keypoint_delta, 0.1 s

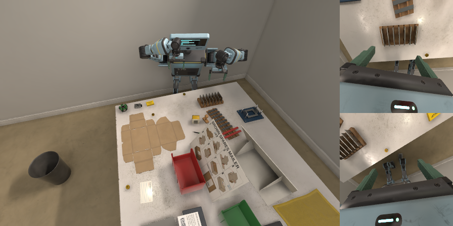R 29 785 1198, 0 100 0, -100 0 6, 110. L 363 843 1099, 0 100 0, -100 0 5, 110. Base. Camera 1107, -2 75 66, 100 3 0

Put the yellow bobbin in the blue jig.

R500499501 L500499501 B543501462
